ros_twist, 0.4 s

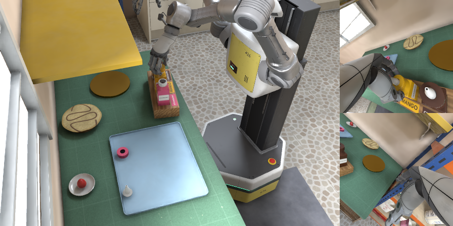R 407 -419 1064, 0 0 -100, 100 0 0, 104, tips 9 -10 133, 25 112 135, 7 113 135, -11 113 131. L 520 -54 995, -1 -1 -100, -89 -46 1, 47, tips 13 -19 134, 25 -82 135, 6 -82 136, -11 -83 131. Base. Camera 960 938 1815, -31 -63 -71, -90 44 0

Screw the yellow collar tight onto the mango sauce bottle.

right_twist: {linear: {x: 0.000, y: 0.000, z: 0.000}, angular: {x: 0.00, y: 0.00, z: 0.00}}
right_gripper: {position: 0.104}
right_thumb: {thumb_x: 0.000, thumb_y: 0.000, thumb_z: 0.000}
right_index: {index_x: 0.000, index_y: 0.000, index_z: 0.000}
right_middle: {middle_x: 0.000, middle_y: 0.000, middle_z: 0.000}
right_ring: {ring_x: 0.000, ring_y: 0.000, ring_z: 0.000}
left_twist: {linear: {x: -0.001, y: 0.000, z: 0.001}, angular: {x: 0.01, y: 0.01, z: 1.78}}
left_gripper: {position: 0.047}
left_thumb: {thumb_x: 0.000, thumb_y: 0.000, thumb_z: 0.000}
left_index: {index_x: 0.000, index_y: 0.000, index_z: 0.000}
left_middle: {middle_x: 0.000, middle_y: 0.000, middle_z: 0.000}
left_ring: {ring_x: 0.000, ring_y: 0.000, ring_z: 0.000}
cmd_vel: {linear: {x: 0.000, y: 0.000}, angular: {z: 0.000}}
